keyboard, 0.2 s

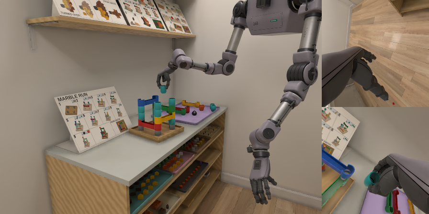R 17 226 1451, 0 100 0, -81 0 59, 32, tips 15 23 124, 23 71 125, 5 69 125, -12 43 56, -28 40 51. L 436 563 816, 50 84 -21, 75 -31 58, 96, tips 15 12 123, 26 -105 124, 5 -106 125, -16 -106 122, -40 -102 103. Base. Camera 1224, 0 24 97, 100 0 0

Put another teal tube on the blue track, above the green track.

R> a30 r11 s26 q2 x15
